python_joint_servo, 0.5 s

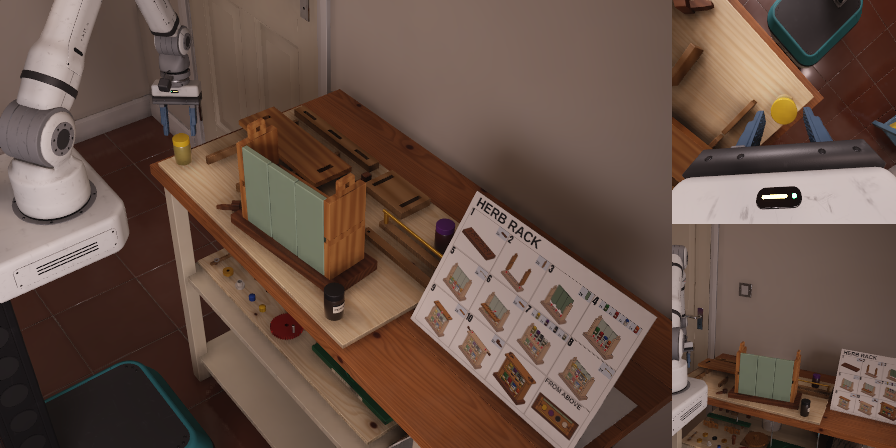R joints -30 42 113 -7 36 166, 450 206 102, -13 -16 -98, -77 63 0, 55. Torso joints 598. Base. Camera -328 -1443 1310, 46 61 -65, 80 -61 0
arm.servo_j([-0.524, 0.731, 1.978, -0.125, 0.634, 2.890])
arm.gripper.move(0.055)
torso.move(0.598)
base.move(0.000, 0.000, 0.000)

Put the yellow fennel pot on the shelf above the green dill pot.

arm.servo_j([-0.524, 0.802, 1.965, -0.139, 0.577, 2.897])
arm.gripper.move(0.015)
